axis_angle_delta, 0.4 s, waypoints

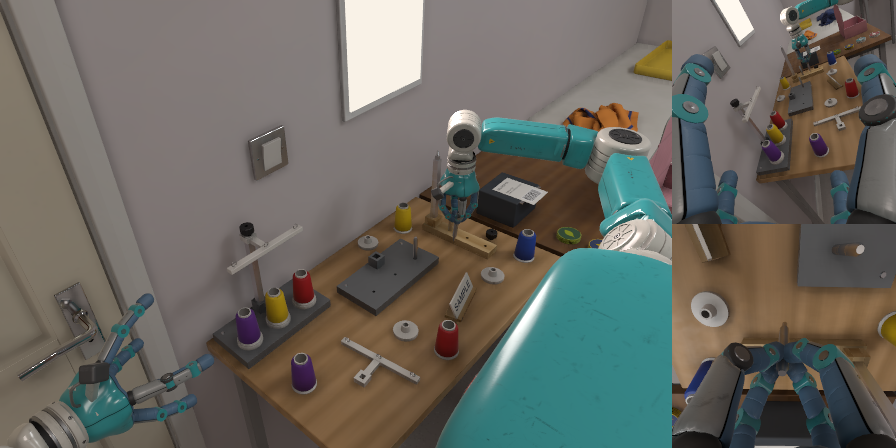R 430 -479 122, 0 0 -100, 65 -76 0, 3, tips 0 -8 123, 7 0 122, 0 9 123, -10 0 124. L 461 245 325, 5 -99 -11, -94 -9 33, 126, tips 0 73 123, 73 0 123, 0 -73 123, -73 0 123. Base. Camera 5 450 821, 53 -62 -58, -79 -61 -5

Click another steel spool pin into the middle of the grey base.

right position: 2.9 9.0 0.0; rotation: 0.86 0.49 -0.09 0.1; gripper: 0.0; thumb: 0.0 2.4 -1.8; index: -2.9 0.0 -2.4; middle: 0.0 -3.4 -2.9; ring: 3.5 0.0 -3.0
left position: 0.0 0.0 0.0
